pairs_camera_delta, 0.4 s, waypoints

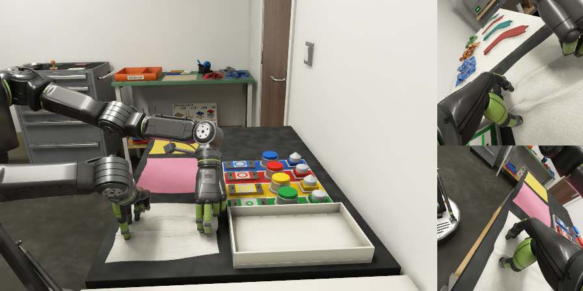R -222 200 778, 2 92 39, -3 -39 92, 48, tips 15 11 124, 23 67 125, 6 81 124, -10 43 56, -22 42 51. L -35 193 786, 2 93 37, -3 -37 93, 65, tips 15 -3 124, 23 -75 125, 6 -90 125, -10 -42 56, -22 -42 51. Base. Camera 494, -2 -92 -38

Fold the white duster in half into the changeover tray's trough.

R: position x=-1 y=+2 z=+3 rotation rx=+0.6 ry=-0.1 rz=+0.0 grip=-19 thumb thumb_x=+1 thumb_y=+13 thumb_z=-1 index index_x=+0 index_y=-5 index_z=-1 middle middle_x=+0 middle_y=-6 middle_z=+0 ring ring_x=+0 ring_y=+0 ring_z=+0 little little_x=+0 little_y=+0 little_z=+0 | L: position x=-1 y=+4 z=+2 rotation rx=-0.4 ry=+0.0 rz=+0.2 grip=-21 thumb thumb_x=+1 thumb_y=-14 thumb_z=+0 index index_x=+0 index_y=+5 index_z=+0 middle middle_x=+0 middle_y=+7 middle_z=+0 ring ring_x=+0 ring_y=+0 ring_z=+0 little little_x=+0 little_y=+0 little_z=+0 | base forward=+0 left=+0 turn_left=+0.0
